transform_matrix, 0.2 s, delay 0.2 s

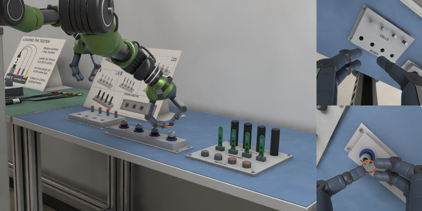R 449 -145 65, 14 -14 -98, -70 69 -20, 12, tips 0 -14 129, 12 16 131, -12 14 131. L 486 300 167, -1 0 -100, 43 -90 -1, 26, tips 0 22 145, 12 -21 147, -12 -21 147. Base. Camera -533 -1002 388, 72 66 -20, 68 -73 2
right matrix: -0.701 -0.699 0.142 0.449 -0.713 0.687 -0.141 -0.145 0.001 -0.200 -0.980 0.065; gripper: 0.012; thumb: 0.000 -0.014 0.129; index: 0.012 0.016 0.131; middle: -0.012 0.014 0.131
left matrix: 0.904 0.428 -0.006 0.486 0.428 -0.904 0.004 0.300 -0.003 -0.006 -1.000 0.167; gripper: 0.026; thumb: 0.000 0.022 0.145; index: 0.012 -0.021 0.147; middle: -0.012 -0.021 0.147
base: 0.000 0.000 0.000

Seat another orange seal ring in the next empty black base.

right matrix: -0.701 -0.677 0.222 0.452 -0.713 0.668 -0.215 -0.036 -0.003 -0.309 -0.951 0.067; gripper: 0.000; thumb: 0.000 -0.011 0.128; index: 0.012 0.014 0.129; middle: -0.012 0.011 0.129
left matrix: 0.904 0.428 -0.005 0.486 0.428 -0.904 0.003 0.300 -0.004 -0.005 -1.000 0.167
